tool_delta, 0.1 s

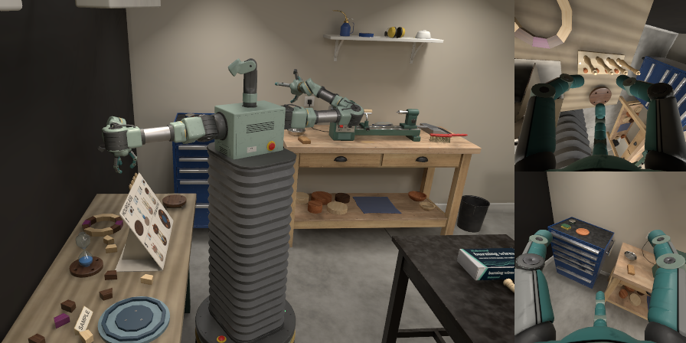R 202 428 2428, -38 19 91, 90 29 32, 142, tips 0 -82 147, 71 41 147, -71 41 147. L -625 745 1896, -2 95 31, -69 -24 68, 55, tips 0 35 146, 31 -18 147, -30 -18 146. Base. Camera 1014, 1 37 93, 100 -4 0

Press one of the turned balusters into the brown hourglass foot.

R500500499500500500500 L490488550515513504488t500501500i501500500m499500500 B500500500
